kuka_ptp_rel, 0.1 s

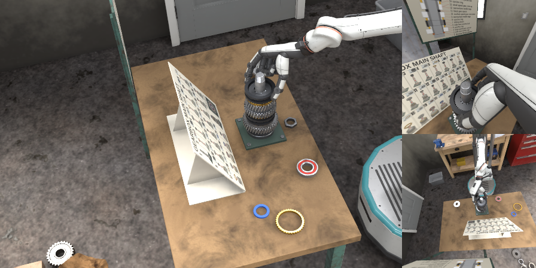R joints 3 8 83 -30 49 59, 771 -42 218, 47 33 -82, 57 -82 0, 64, tips 21 8 177, 21 125 178, 9 62 93, -14 58 82, -31 58 75. Torso joints 237. Camera 1065 1255 1510, -4 -66 -75, -98 15 -9

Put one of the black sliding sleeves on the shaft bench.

PTP_REL {A1 0.08, A2 0.68, A3 -4.03, A4 -0.22, A5 3.83, A6 -2.47}
GRIP(49.2)
SET_middle({middle_x 0.0, middle_y 1.0, middle_z -1.0})
SET_ring({ring_x 0.5, ring_y 1.1, ring_z -0.6})
